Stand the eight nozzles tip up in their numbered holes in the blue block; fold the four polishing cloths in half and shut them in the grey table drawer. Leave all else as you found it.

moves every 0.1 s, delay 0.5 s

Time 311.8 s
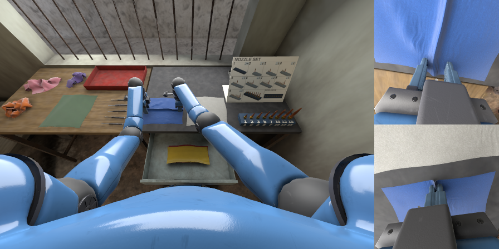C557 R485675394499600500499500400002e518605322 L426675395500600500500500400033e435623316 E500558

L500504500500501500493
hold
L500504501500500500495
hold
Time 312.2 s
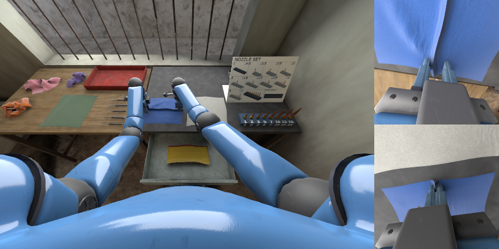C557 R485675394499600500499500400002e518605322 L426675395500600500500500400029e435624316 E500558

L500505501500500500495
hold
L500504500
hold
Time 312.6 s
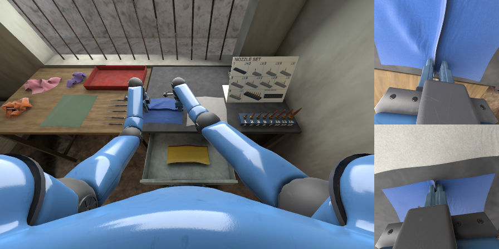C557 R485675394499600500499500400002e518605322 L426675395500600500499500400018e435624316 E500558

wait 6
L500505500
hold
L500504500
hold
hold
hold
hold
hold
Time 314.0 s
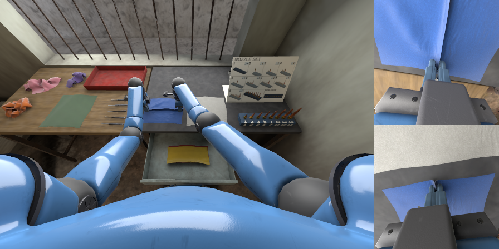C557 R485675394499600500499500400002e518605322 L426675395499600501499501400008e435624316 E500558

L500505500
hold
L500504500
hold
hold
hold
hold
hold
hold
L500505500
hold
L500504500
hold
hold
hold
hold
hold
hold
L500505500
hold
L500504500
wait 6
L500505500
hold
L500504500
hold
hold
hold
hold
hold
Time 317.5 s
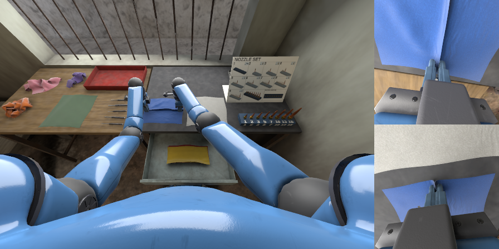C557 R485675394499600500499500400002e518605322 L426675395499600501499501400008e435624316 E500558

hold
L500505500
hold
L500504500
hold
hold
L500501500
L500502500
L500502500499500499495
hold
L500502500500500500500
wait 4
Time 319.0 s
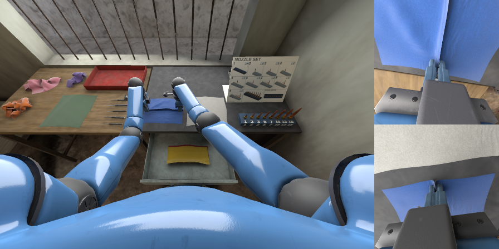C557 R485675394499600500499500400002e518605322 L426675395500600500499500400008e435623316 E500558

R500498501502499500500 L500496500502500500500
R500491500505499500500 L499490499504500500500
R501483498508500500500 L499482498507500500500
R501477497509500499500 L500476497509500500500
R501475497510500499500 L501475496510500500500
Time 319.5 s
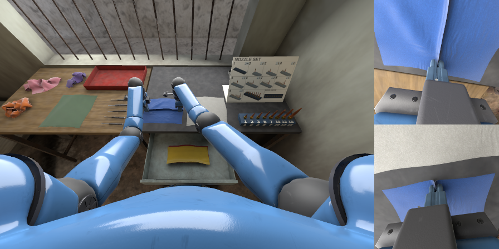C557 R485675394499600500499500400002e518605322 L426675395500600501499501400003e435624316 E500558

R501475497510500499500 L501476496510500500500
R503477496510500499500 L501477496510500500500
R504478495509500500500 L503478495509500500500
R506479492509500500500 L505479493509500500500
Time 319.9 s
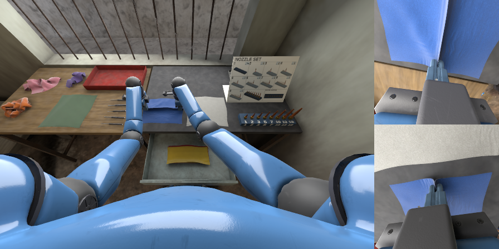C557 R486670393499600509499509400002e520613316 L426669394500600509499509400003e435627312 E500558

R507479491509500499500 L506479491509500500500
R508480489508500499500 L507479489508500500500
R509480489508500500500 L508480489508500500500
R510483489508500500500 L509482489508500500500
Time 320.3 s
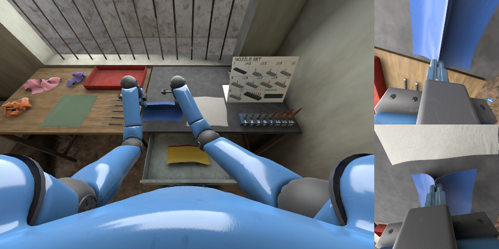C557 R486660392500597522500522403002e521622309 L426660393500598522499522402003e436632306 E500558

R510485489507500500500 L510485488507500500500
R512488487506500500500 L511488487506500500500
R514492485505500499500 L513492486505500500500
R515496485503500499500 L515496485503500500500
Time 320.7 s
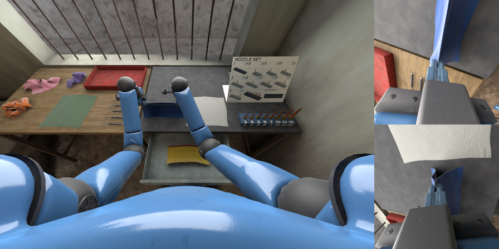C557 R489650388500593537500537407002e523628303 L430649388500593536499536407003e437636300 E500558

R516498484502501500500 L516498484502500500500
R518500484502501500500 L517500484502500500500
R518501484 L517501483
R518501483501500500500 L518500483501500500500
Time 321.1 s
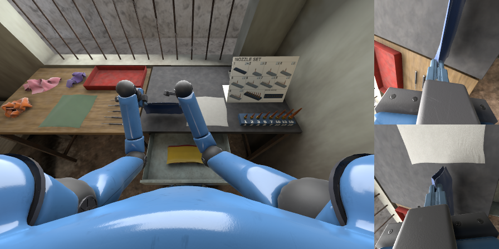C557 R494643382500589546500546411002e525634296 L434643382501589546499546411003e439640294 E500558

R518501483 L518501483501500500500
R518501483501500499500 L517501483501500500500
R518501483502500499500 L517501484502500500500
R518501484 L517501483
